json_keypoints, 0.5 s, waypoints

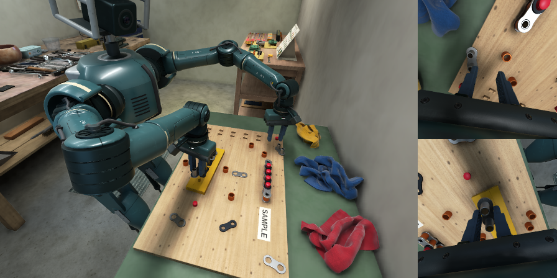R 339 -134 954, 0 0 -100, -95 30 0, 23. L 588 133 941, -1 -1 -100, -95 -31 1, 35. Base. Camera 492 -609 1444, -19 78 -59, 97 24 1
{"right": {"points": [338.7, -133.7, 1073.6, 359.5, -140.8, 953.7, 318.3, -127.8, 953.6]}, "left": {"points": [589.1, 134.3, 1061.3, 561.8, 124.7, 941.6, 614.2, 142.0, 941.0]}, "base": [0.0, 0.0, 0.000]}

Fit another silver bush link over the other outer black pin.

{"right": {"points": [341.4, -101.4, 1063.9, 351.1, -102.5, 943.9, 331.2, -100.4, 943.9]}, "left": {"points": [622.8, 147.9, 1036.8, 598.7, 135.2, 916.8, 647.4, 161.1, 916.9]}, "base": [-0.2, 0.0, 0.000]}
